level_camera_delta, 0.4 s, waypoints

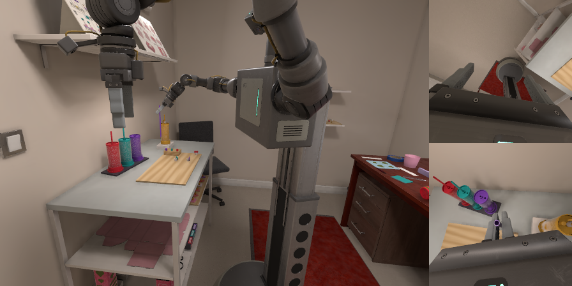R -379 219 1449, -66 74 -13, -20 0 98, 7. L -191 80 456, 0 100 0, -22 0 98, 110. Base. Camera 1380, 1 28 96, 100 -2 0

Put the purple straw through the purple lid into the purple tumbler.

R385441402500500500499 L500500500500500500500 B500500500
